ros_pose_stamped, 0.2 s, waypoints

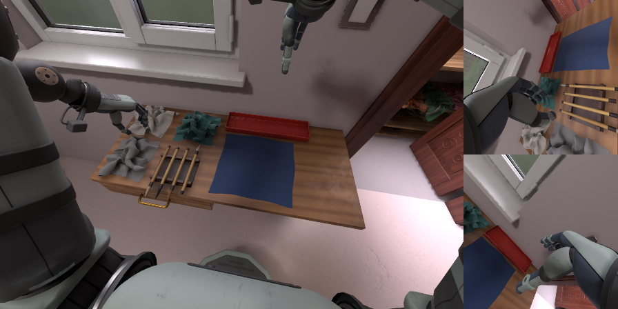R 527 -31 1219, 0 0 -100, 100 0 0, 81, tips 13 -10 103, 18 89 104, 3 90 105, -11 90 102. L 418 337 1047, 0 0 -100, -81 59 0, 33, tips 13 -17 104, 18 -62 105, 3 -63 105, -10 -63 102. Base. Head 10 55. Camera 124 14 1410, 56 10 -82, 17 -98 0
right_pose: {position: {x: 0.5266, y: -0.0311, z: 1.2191}, orientation: {x: 0.707, y: 0.707, z: -0.001, w: 0.000}}
right_gripper: {position: 0.0806}
right_thumb: {thumb_x: 0.0125, thumb_y: -0.0103, thumb_z: 0.1033}
right_index: {index_x: 0.0178, index_y: 0.0890, index_z: 0.1043}
right_middle: {middle_x: 0.0033, middle_y: 0.0896, middle_z: 0.1053}
right_ring: {ring_x: -0.0106, ring_y: 0.0899, ring_z: 0.1022}
left_pose: {position: {x: 0.4177, y: 0.3374, z: 1.0475}, orientation: {x: 0.454, y: -0.891, z: -0.002, w: 0.002}}
left_gripper: {position: 0.0331}
left_thumb: {thumb_x: 0.0128, thumb_y: -0.0169, thumb_z: 0.1044}
left_index: {index_x: 0.0176, index_y: -0.0624, index_z: 0.1053}
left_middle: {middle_x: 0.0035, middle_y: -0.0628, middle_z: 0.1051}
left_ring: {ring_x: -0.0104, ring_y: -0.0630, ring_z: 0.1022}
base: {forward: 0.0000, left: 0.0000, turn_left: 0.000}
head: {pan: 0.175, tilt: 0.961}

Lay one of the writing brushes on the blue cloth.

right_pose: {position: {x: 0.5269, y: -0.0313, z: 1.2189}, orientation: {x: 0.707, y: 0.707, z: -0.001, w: 0.000}}
left_pose: {position: {x: 0.4224, y: 0.3198, z: 1.0185}, orientation: {x: 0.387, y: -0.922, z: 0.000, w: -0.002}}
left_gripper: {position: 0.0339}
left_thumb: {thumb_x: 0.0128, thumb_y: -0.0159, thumb_z: 0.1044}
left_index: {index_x: 0.0176, index_y: -0.0604, index_z: 0.1053}
left_middle: {middle_x: 0.0035, middle_y: -0.0608, middle_z: 0.1051}
left_ring: {ring_x: -0.0104, ring_y: -0.0610, ring_z: 0.1022}
